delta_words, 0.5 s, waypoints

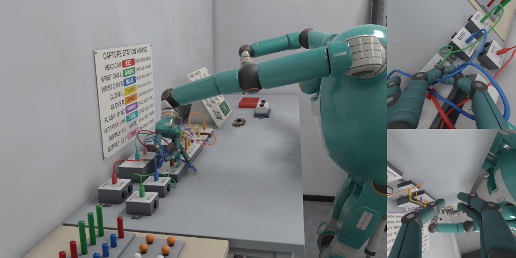R 236 271 1808, -5 67 -74, 93 -25 -29, 23, tips 0 -21 145, 12 19 147, -12 19 147. L -107 410 1261, -9 76 -65, -88 -36 -30, 21, tips 0 -11 127, 12 0 140, -12 -99 132. Base. Camera 1275, -1 24 97, 100 3 0

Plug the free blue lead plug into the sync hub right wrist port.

R right 0 close 1t500501499i500500500m500500500 L right 5 up 7 near 3 tipaway 3 tipright 1 close 4t500499499i500506496m500500500
